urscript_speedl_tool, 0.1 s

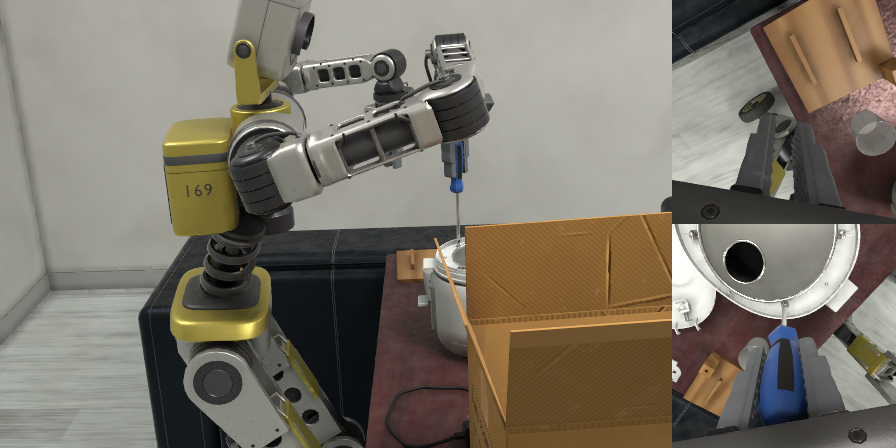R 182 495 1669, 2 100 1, -70 2 -71, 24. L 83 574 2013, -1 100 0, 72 0 -70, 15. Base. Camera 817, -2 33 94, 100 7 0

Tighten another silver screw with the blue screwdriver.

speedl(in_tool([-0.005, -0.023, -0.001, -0.18, 0.03, 0.06]), a=5) # right
rq_move(255) # right
speedl(in_tool([0.000, 0.000, 0.000, 0.00, 0.00, 0.00]), a=5) # left
rq_move(221) # left
set_base([0.000, 0.000, 0.00])
